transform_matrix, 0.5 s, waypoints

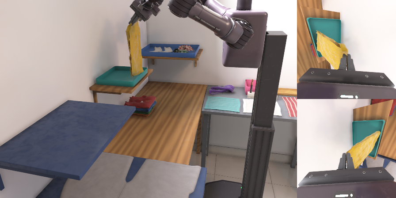R 633 -75 1482, 68 21 -70, -72 0 -70, 2. L 634 68 1474, 68 -21 -70, 72 0 70, 2. Base. Camera 113 1418 1624, 28 -88 -39, -95 -30 -3
right matrix: 0.145 -0.718 0.681 0.633 -0.978 0.003 0.211 -0.075 -0.153 -0.697 -0.701 1.482; gripper: 0.002
left matrix: 0.143 0.716 0.684 0.634 0.978 0.004 -0.208 0.068 -0.152 0.698 -0.700 1.474; gripper: 0.002
base: 0.000 0.000 0.000

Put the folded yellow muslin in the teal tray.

right matrix: 0.145 -0.719 0.680 0.625 -0.977 0.003 0.211 -0.075 -0.154 -0.695 -0.702 1.480; gripper: 0.000
left matrix: 0.143 0.718 0.681 0.624 0.978 0.003 -0.208 0.068 -0.151 0.696 -0.702 1.473; gripper: 0.000
